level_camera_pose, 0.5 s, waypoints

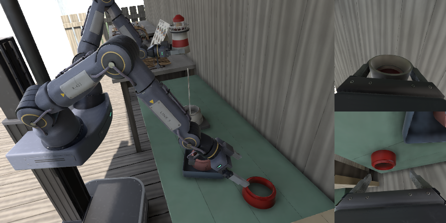R 194 559 505, 74 67 -7, 10 0 100, 110. L 52 305 1140, 100 -1 -9, 9 0 100, 96. Base. Camera 661, -5 52 85, 99 10 0
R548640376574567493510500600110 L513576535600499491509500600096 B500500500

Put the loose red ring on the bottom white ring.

R554640370574567488515501599110 L513576535600499491509500600086
